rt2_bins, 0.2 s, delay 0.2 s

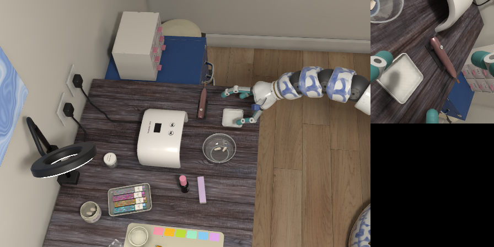R 797 -209 96, 80 -2 -60, 28 -87 40, 105, tips 0 -61 147, 52 30 147, -52 30 147. Camera 732 660 1382, 15 -51 -85, -99 -14 -9

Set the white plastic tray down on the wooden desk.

0 121 128 134 128 128 128 66 128 128 128 128 128 128 128 128 128
